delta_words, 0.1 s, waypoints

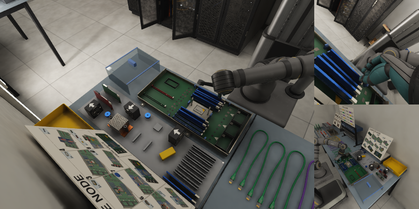R 247 620 484, 1 100 2, 63 -2 78, 9, tips 12 28 105, 18 50 105, 3 50 105. Base. Camera 684, -4 81 58, 100 5 0

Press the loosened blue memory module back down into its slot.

R left 22 down 3 away 8 tipaway 4 tipright 3 open 1t500500500i500500500m500500500
